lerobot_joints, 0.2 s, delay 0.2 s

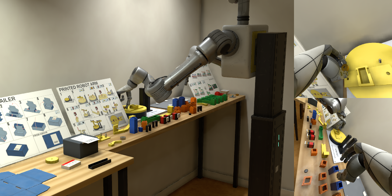R joints 30 51 -37 133 51 -74 20, 527 -156 192, 0 0 -100, 67 74 0, 43, tips 14 21 134, 26 80 135, 7 80 135, -11 43 71. L joints 36 37 -45 96 17 -80 69, 701 244 88, 0 -2 -100, -95 -31 1, 22, tips 16 -33 134, 26 -71 135, 6 -70 135, -11 -46 60. Torso joints 802. Base. Camera -759 2057 604, 57 -80 -20, -82 -58 0
{"right_j1.pos": 29.8, "right_j2.pos": 50.7, "right_j3.pos": -37.3, "right_j4.pos": 133.4, "right_j5.pos": 50.8, "right_j6.pos": -74.5, "right_j7.pos": 20.5, "right_grip.pos": 41, "right_thumb_x.pos": 13.7, "right_thumb_y.pos": 20.9, "right_thumb_z.pos": 134.3, "right_index_x.pos": 25.7, "right_index_y.pos": 79.8, "right_index_z.pos": 135.0, "right_middle_x.pos": 7.3, "right_middle_y.pos": 80.2, "right_middle_z.pos": 135.3, "right_ring_x.pos": -10.7, "right_ring_y.pos": 43.4, "right_ring_z.pos": 71.3, "left_j1.pos": 35.8, "left_j2.pos": 36.8, "left_j3.pos": -45.1, "left_j4.pos": 95.8, "left_j5.pos": 17.3, "left_j6.pos": -79.6, "left_j7.pos": 69.4, "left_grip.pos": 21, "left_thumb_x.pos": 15.7, "left_thumb_y.pos": -32.6, "left_thumb_z.pos": 133.5, "left_index_x.pos": 26.2, "left_index_y.pos": -71.3, "left_index_z.pos": 135.3, "left_middle_x.pos": 6.0, "left_middle_y.pos": -70.2, "left_middle_z.pos": 135.1, "left_ring_x.pos": -11.0, "left_ring_y.pos": -46.3, "left_ring_z.pos": 59.9, "t1.pos": 802.2, "forward.pos": 0.0, "left.pos": 0.0, "turn_left.pos": 0.0}

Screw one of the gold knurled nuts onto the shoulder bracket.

{"right_j1.pos": 29.9, "right_j2.pos": 50.7, "right_j3.pos": -37.3, "right_j4.pos": 133.5, "right_j5.pos": 50.9, "right_j6.pos": -74.5, "right_j7.pos": 20.6, "right_grip.pos": 41, "right_thumb_x.pos": 13.5, "right_thumb_y.pos": 21.0, "right_thumb_z.pos": 134.3, "right_index_x.pos": 25.8, "right_index_y.pos": 79.9, "right_index_z.pos": 135.0, "right_middle_x.pos": 7.1, "right_middle_y.pos": 81.1, "right_middle_z.pos": 135.0, "right_ring_x.pos": -10.7, "right_ring_y.pos": 43.4, "right_ring_z.pos": 71.4, "left_j1.pos": 41.4, "left_j2.pos": 21.4, "left_j3.pos": -40.7, "left_j4.pos": 79.7, "left_j5.pos": 6.3, "left_j6.pos": -107.8, "left_j7.pos": 101.9, "left_grip.pos": 22, "left_thumb_x.pos": 15.4, "left_thumb_y.pos": -30.2, "left_thumb_z.pos": 133.8, "left_index_x.pos": 25.7, "left_index_y.pos": -70.6, "left_index_z.pos": 135.0, "left_middle_x.pos": 7.1, "left_middle_y.pos": -68.6, "left_middle_z.pos": 135.1, "left_ring_x.pos": -11.0, "left_ring_y.pos": -43.3, "left_ring_z.pos": 70.9, "t1.pos": 801.5, "forward.pos": 0.0, "left.pos": -0.1, "turn_left.pos": 0.0}
